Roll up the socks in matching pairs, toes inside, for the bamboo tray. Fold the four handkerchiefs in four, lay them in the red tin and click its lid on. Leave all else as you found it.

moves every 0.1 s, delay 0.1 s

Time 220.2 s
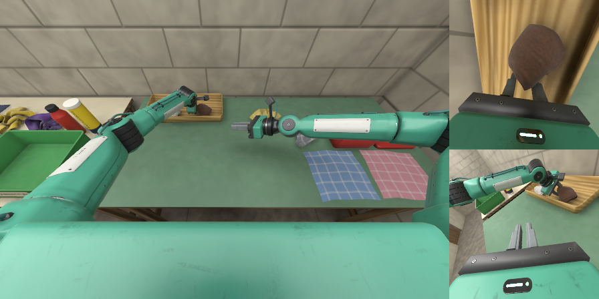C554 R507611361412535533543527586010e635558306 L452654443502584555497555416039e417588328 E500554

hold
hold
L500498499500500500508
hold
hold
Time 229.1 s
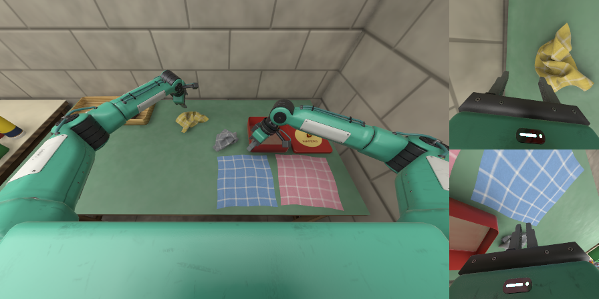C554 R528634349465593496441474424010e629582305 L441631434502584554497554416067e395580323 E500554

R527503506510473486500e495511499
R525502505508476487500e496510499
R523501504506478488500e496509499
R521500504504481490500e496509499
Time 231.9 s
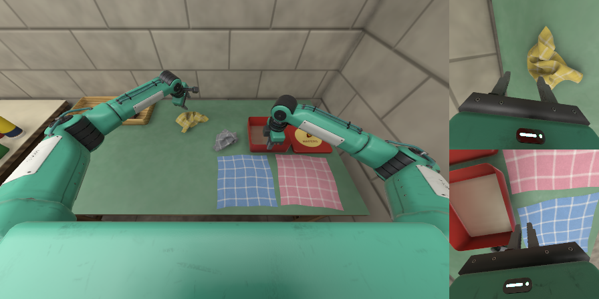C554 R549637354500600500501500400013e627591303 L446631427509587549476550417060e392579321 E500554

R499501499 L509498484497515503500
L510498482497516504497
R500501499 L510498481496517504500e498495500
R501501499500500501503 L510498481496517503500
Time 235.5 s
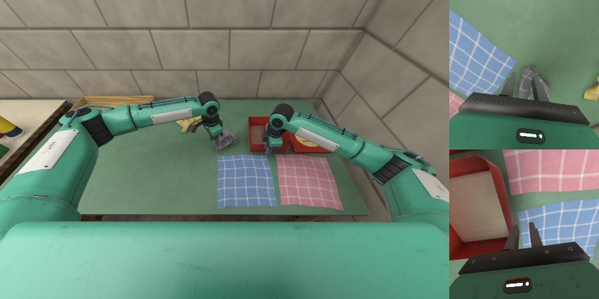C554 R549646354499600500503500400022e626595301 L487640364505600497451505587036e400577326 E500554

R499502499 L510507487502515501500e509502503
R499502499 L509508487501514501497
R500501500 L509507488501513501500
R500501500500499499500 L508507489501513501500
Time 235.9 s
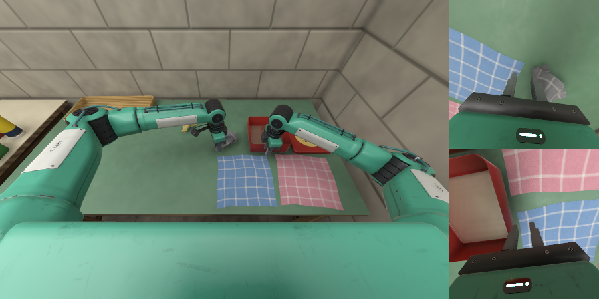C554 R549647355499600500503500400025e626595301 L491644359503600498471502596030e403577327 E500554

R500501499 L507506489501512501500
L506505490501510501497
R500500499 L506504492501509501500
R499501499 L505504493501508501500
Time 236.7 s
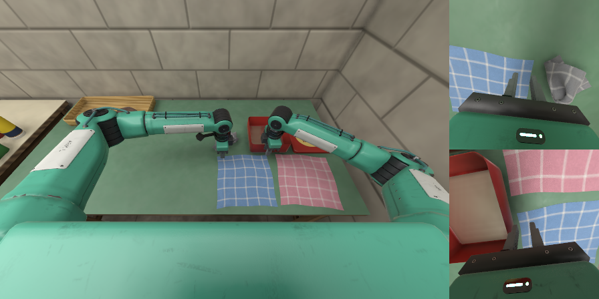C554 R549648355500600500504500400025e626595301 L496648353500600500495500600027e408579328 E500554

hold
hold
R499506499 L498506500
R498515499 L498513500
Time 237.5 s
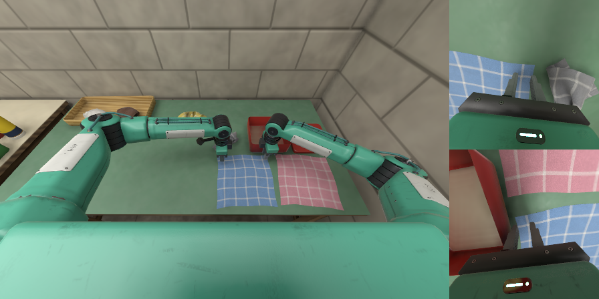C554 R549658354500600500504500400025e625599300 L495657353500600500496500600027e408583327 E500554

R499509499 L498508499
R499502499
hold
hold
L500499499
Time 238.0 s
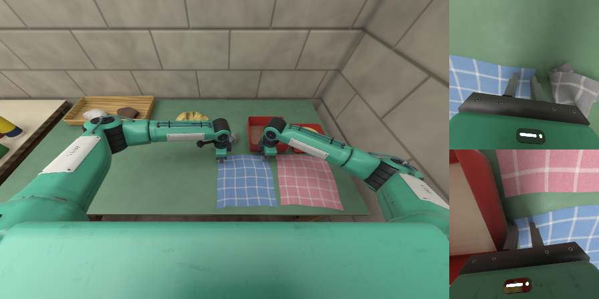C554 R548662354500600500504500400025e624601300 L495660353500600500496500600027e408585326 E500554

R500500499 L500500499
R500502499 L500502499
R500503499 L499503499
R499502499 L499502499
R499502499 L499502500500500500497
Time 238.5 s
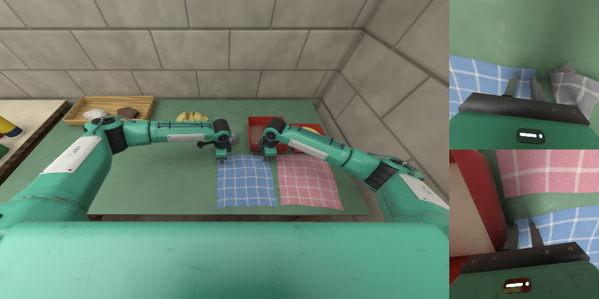C554 R549662354500600500504500400025e624601299 L495661353500600500496500600027e408586326 E500554

L499503500500500500509
R499503499
R499503499500500500497 L499503499500500500497
R499502498 L499502498
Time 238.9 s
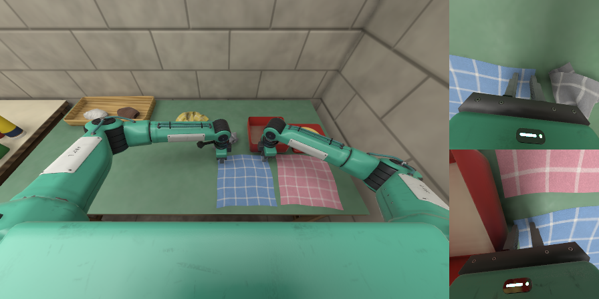C554 R549663355500600500504500400024e624601300 L495661354500600500496500600026e409586327 E500554

R500502498500500501496 L499502497500500500492
R500502497 L499503497
R500502496500500500495 L499503496500500500496
R500502496 L499502495
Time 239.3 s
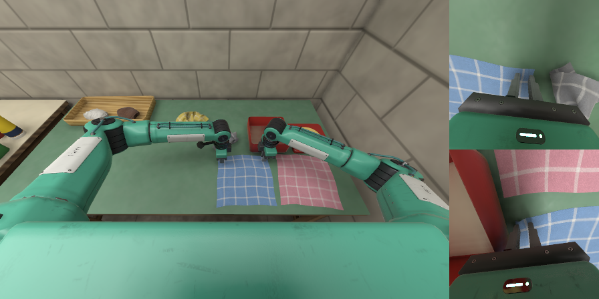C554 R549663354499600500504500400018e624601299 L495661353500600501496499600018e408586327 E500554

R500502496500500500496 L499502496500500500495
R500502496 L499502496
R500502496500500500494 L499502496499500500494
R500502495500500500494 L499502495499500500495
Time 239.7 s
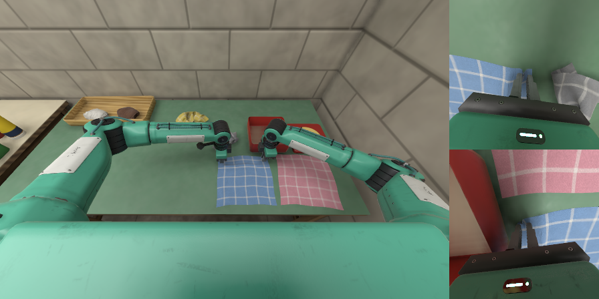C554 R549662353499600500504500400008e624601299 L495661352500600501496499600003e408586326 E500554

L499503496500500500495
R500502497
L499502497
hold
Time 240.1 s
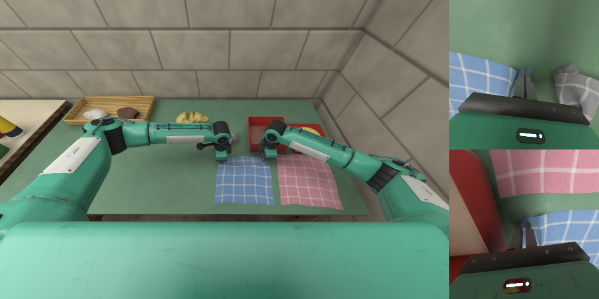C554 R548662352499600500504500400008e625601299 L495661351500600501496499600002e408586326 E500554

hold
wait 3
R500499499500500500504
R500499498500500500508
R500497498
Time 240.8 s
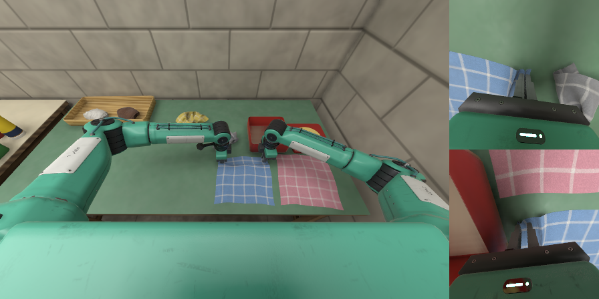C554 R549662352499600500504500400016e625601298 L495661351500600501496499600002e408586326 E500554

R500496498500500499510
R499495499
R498495499500500500510
R498495498
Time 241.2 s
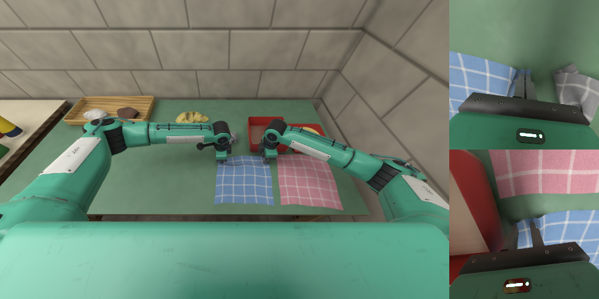C554 R548661352500600500504500400035e625601298 L495661351500600501496499600002e408586326 E500554

R498496497500500500510
R498496497
hold
R499498498
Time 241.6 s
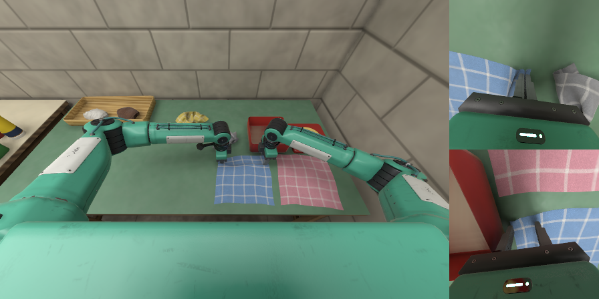C554 R548660351500600500504500400046e625600299 L495661351500600501496499600002e408586326 E500554

hold
hold
hold
R498503499
R497506499
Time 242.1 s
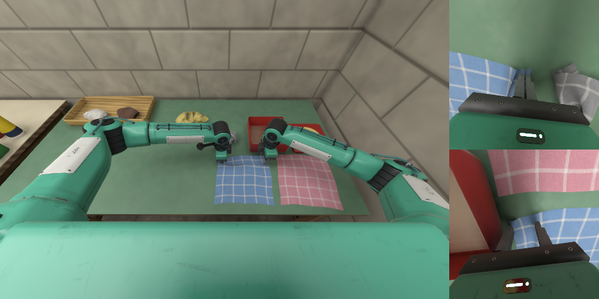C554 R548660351500600500504500400046e625600299 L495661351500600501496499600002e408586326 E500554

R497505499
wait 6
R499499500
hold
hold
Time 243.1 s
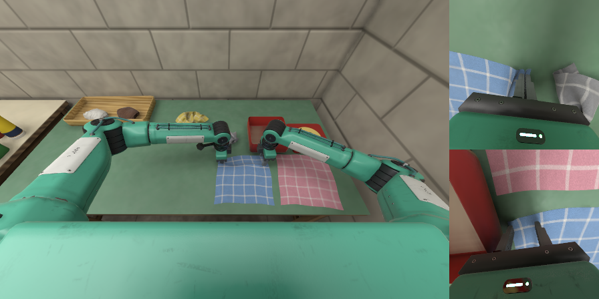C554 R547662351500600500504500400046e624601299 L495661351500600501496499600002e408586326 E500554

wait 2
R499501499
R499502499
R500502499
R500502499
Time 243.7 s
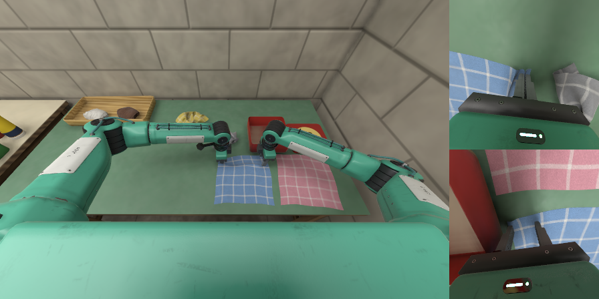C554 R547662351500600500504500400046e624602299 L495661351500600501496499600002e408586326 E500554

R500503499
hold
hold
R500503499500500500495
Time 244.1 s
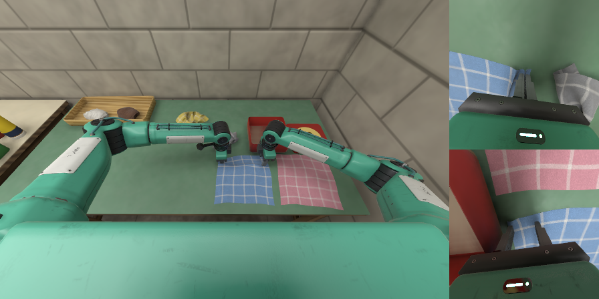C554 R547663351500600500504500400046e624602299 L495661351500600501496499600002e408586326 E500554

R500503497
R500502496501500500495
R500502496
R500503496500500500495
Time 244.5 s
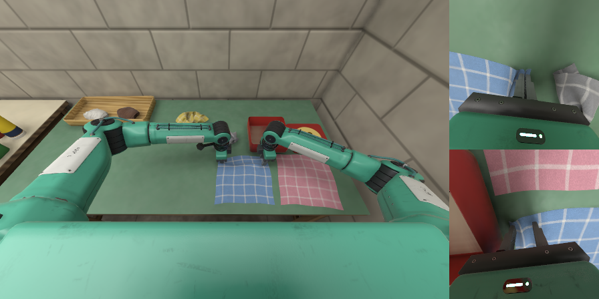C554 R547662350500600500504500400036e624602298 L495661351500600501496499600002e408586326 E500554

R500503495
R500502495500500500495
R500502495
R500503496500500500495
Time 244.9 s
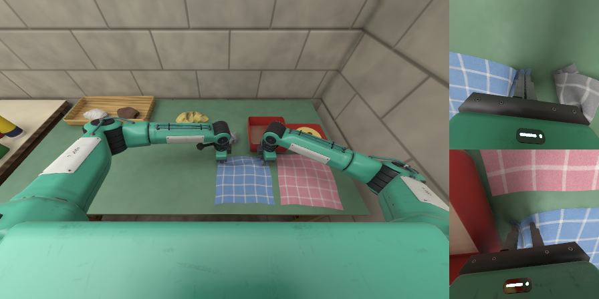C554 R547662349500600500505500400026e625602298 L495661351500600501496499600002e408586326 E500554

R500503495
R500503495500501500495
R500502495
R500503495500500500495
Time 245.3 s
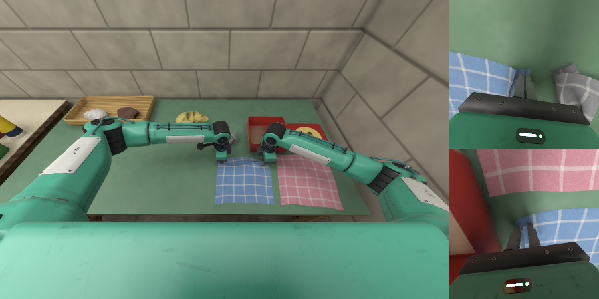C554 R547662348500600500504500400016e625602297 L495661351500600501496499600002e408586326 E500554

R500503495
R500503495500500500494
R500502496500500500494
R501503497
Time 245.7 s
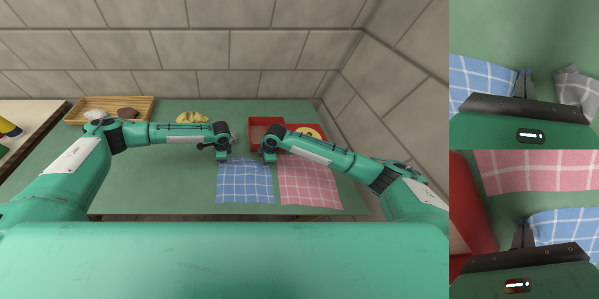C554 R547662347499600500504500400003e626602297 L495661351500600501496499600002e408586326 E500554

hold
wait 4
R501498496499501499500 L499497496499501501500
R501493494499502499500 L499492493499502501500
R500487493500502499495 L499486492
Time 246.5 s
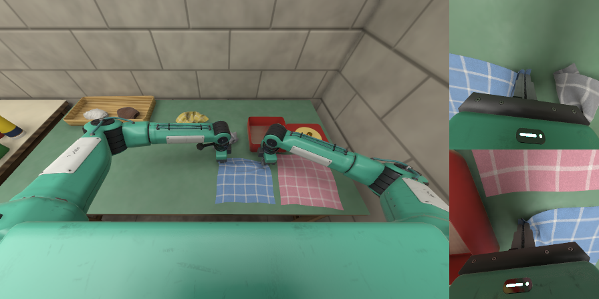C554 R547662346500600500504500400002e626602296 L495661350500600500496500600002e408586326 E500554

R500485492500502500500 L499483490500502500500
R499486491501502500500 L499483489501502500500
R499489491503501500500 L499485488503501500500
R500490491504500500500 L499487488504500500500
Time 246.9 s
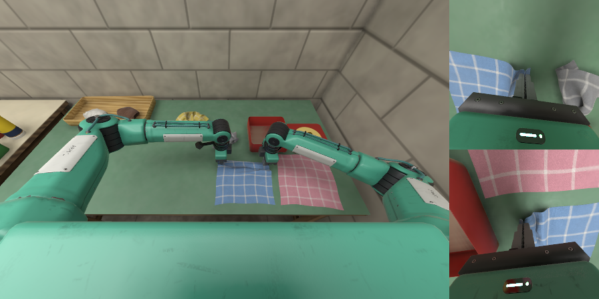C554 R547657343500600500501500400002e628601296 L495655347500600500499500600002e406583326 E500554

R500490490504500500500 L499487487504500500500
R499491489504500500500 L499488486504500500500
R499493488504500499500 L499490485504500500500
R500495488504500499500 L499493484504500500500
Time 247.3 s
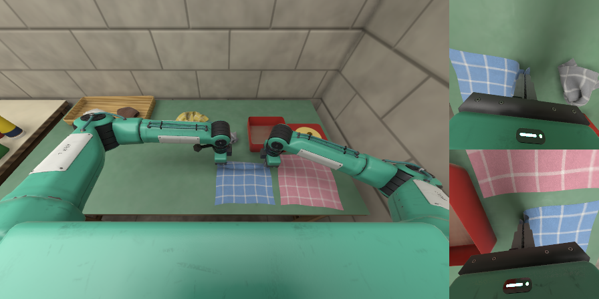C554 R547653339500600506501506400002e630600293 L495650342500600506499494600002e404581326 E500554

R500496487504500500500 L499495484505500501500
R500497487505500500500 L499497483505500501500
R500499486505500500500 L499498482505500500500
R500500485505500500500 L498500481505500500500
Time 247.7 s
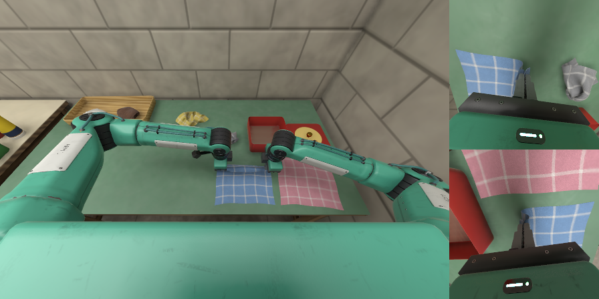C554 R547652334500599513501513401002e633599291 L495647335499599513499487599002e404581326 E500554

R499500485506500500500 L498500481505500500500e501501500
R499500485506500500500 L499500481505500500500
R500500485506500499500 L499500481506500500500
R500500485505500499500 L499501481506500500500
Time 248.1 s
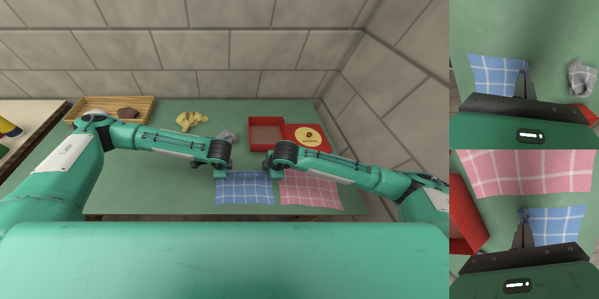C554 R547652329500598520501520402002e635600286 L494647328499598519499481598002e404582326 E500554

R500501485505500500500 L499501482505500500500
R500502487505500500500 L499502484505500500500
R500502488505500500500 L498503485505500500500
R500503488505500500500 L498506486504500500500
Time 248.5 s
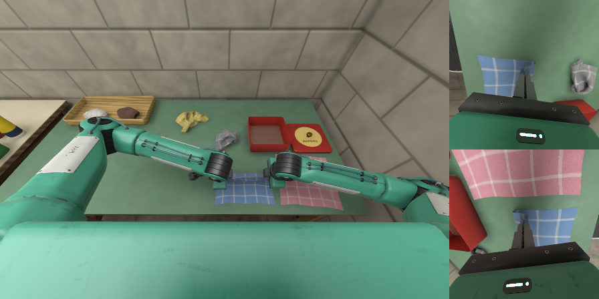C554 R548652323500596528501528404002e637601283 L494648320499596528499472596002e406585326 E500554

R500505489504500499500 L499507488504500501500
R499506489504500499500 L499508488504500501500
R499506490504500500500 L499508487504500500500
R500507489504500500500 L498509487504500500500
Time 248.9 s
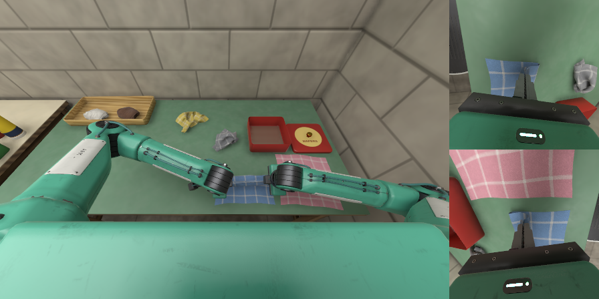C554 R548654319500594533501533406002e638602279 L494651316499594533499467594002e408589326 E500554

R500507489504500500500 L498509488504500500500
R500507490504500500500 L499510488503500500500
R500508490503500499500 L499511488503500500500
R500508491502500499500 L499510489503500500500
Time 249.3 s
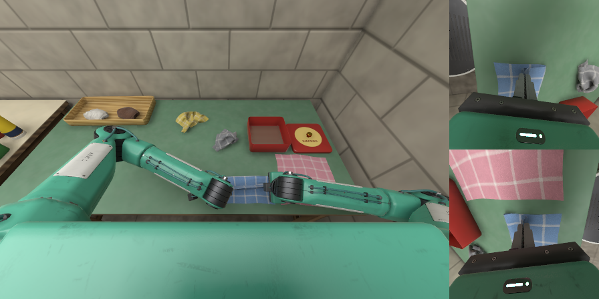C554 R548657315500592539501539408002e639604275 L494655311499592538499462592002e410593324 E500554

R500506492502500500500 L499508490502500500500
R500503495 L498505494
hold
hold
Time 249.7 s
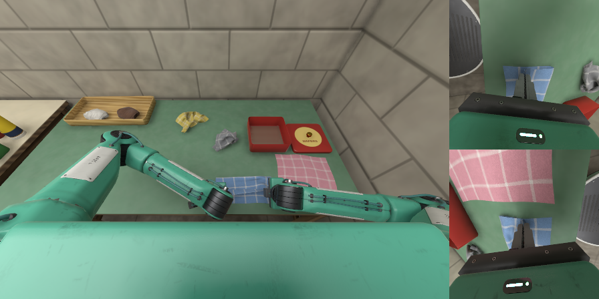C554 R548660311500591542501542409002e639605273 L494659307499591542500458591002e412597323 E500554

hold
R498499500500500499510 L500499500500500500510
R497499500499500499511 L501499500499500500511
R497499499498500500500 L501499499498499500500
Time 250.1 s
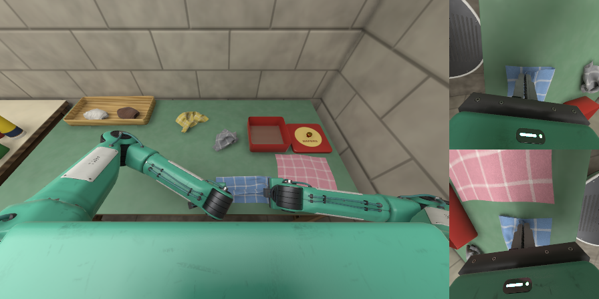C554 R548661311500591541501541409011e639606273 L494659307499591541500459591012e412597323 E500554

R499499498497500500507 L500499498497499500507
R500499496495500500500 L500499496496500500500e498496502
R499501495494500500504 L499499495495500500504
R499501494493500500500 L499500494493500500500
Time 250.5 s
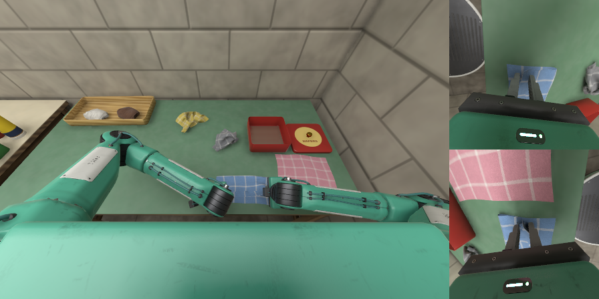C554 R547660311500593537501537407020e639606274 L495659306499593537499463593020e412596323 E500554

R499501493492500500505 L499500493492500500504
R499501491491500500500 L500500492490500499500
R499501490490500500504 L500500492489500500504
R499501489490500500500 L499500492490500500500
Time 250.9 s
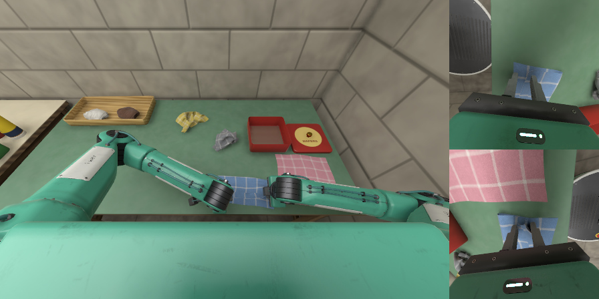C554 R547661308500596526501526404028e638605276 L495659304499597526499474597028e410596323 E500554

R499501489490500500500 L499501491491500500500
R499500487492500500500 L499500489492500500500
R499500485493500500500 L500500488493500500500
R500500482494500500500 L500500488494500500500
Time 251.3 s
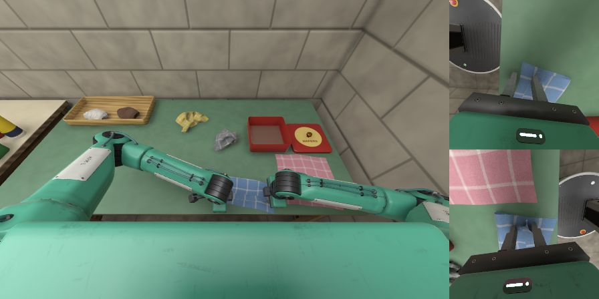C554 R547661303500599513501513401032e638605277 L495660300499599513499487599032e408596322 E500554

R500499481494500500503e501497501 L499500488494500500503
R499499480494500500500e500499500 L499499487495500500500
R499500483495501500500e500501499 L499499488496500499500
R499500486497500500500e500501498 L500500490497500500500
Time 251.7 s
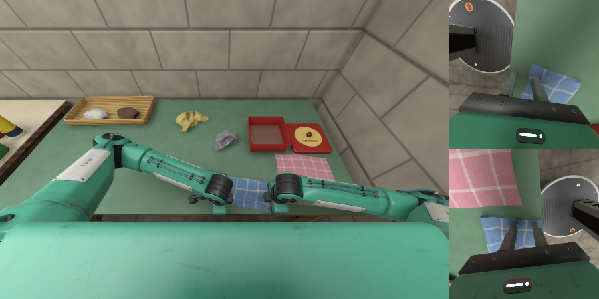C554 R547661296500600504501504400035e638605276 L495660295499600504499496600035e408598321 E500554

R499498490498500500500 L499499492498500500500
R499492494 L500492495
R500484498499500500503 L499484497499500500503
R500474500 L499474498
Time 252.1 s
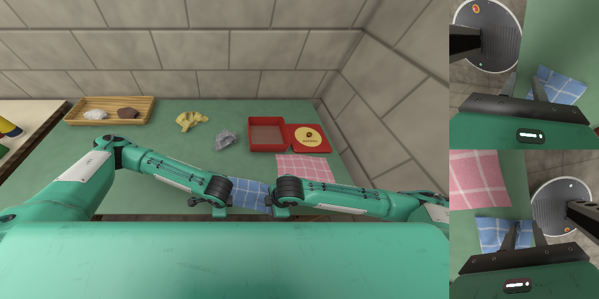C554 R547660292500600500501500400035e639605276 L495659292500600501499499600035e408599321 E500554

R499468500500500499500 L499468498e503483509
R498471500 L500469498
R499485501 L499476498
R499495500 L499487498
